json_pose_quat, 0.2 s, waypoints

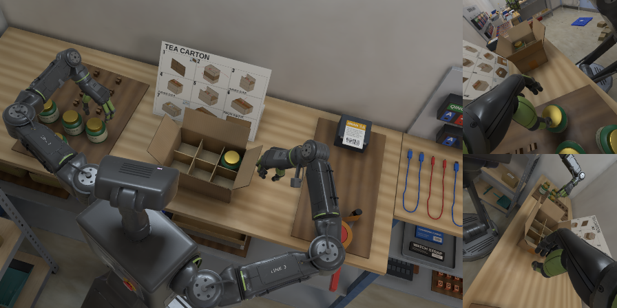R 472 -92 245, -1 0 -100, -32 95 0, 18, tips 15 30 125, 21 63 125, 4 63 125, -12 64 121, -28 66 109. L 285 541 146, -24 -10 -96, -41 91 1, 62, tips 15 -8 124, 24 -85 126, 7 -86 125, -10 -40 66, -22 -39 59. Base. Camera -219 -421 1582, 43 30 -85, 66 -75 7
{"right": {"position": [0.472, -0.092, 0.245], "rotation": [0.003, 0.163, -0.987, 0.000], "gripper": 0.018, "thumb": [0.015, 0.030, 0.125], "index": [0.021, 0.063, 0.125], "middle": [0.004, 0.063, 0.125], "ring": [-0.012, 0.064, 0.121], "little": [-0.028, 0.066, 0.109]}, "left": {"position": [0.285, 0.541, 0.146], "rotation": [0.131, 0.206, -0.970, 0.024], "gripper": 0.062, "thumb": [0.015, -0.008, 0.124], "index": [0.024, -0.085, 0.126], "middle": [0.007, -0.086, 0.125], "ring": [-0.010, -0.040, 0.066], "little": [-0.022, -0.039, 0.059]}, "base": [0.000, 0.000, 0.000]}

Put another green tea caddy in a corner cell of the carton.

{"right": {"position": [0.473, -0.093, 0.245], "middle": [0.004, 0.064, 0.125], "ring": [-0.012, 0.065, 0.121], "little": [-0.028, 0.067, 0.109]}, "left": {"position": [0.273, 0.557, 0.124], "rotation": [0.131, 0.209, -0.969, 0.022], "index": [0.024, -0.086, 0.125], "middle": [0.007, -0.085, 0.125], "little": [-0.021, -0.039, 0.058]}}
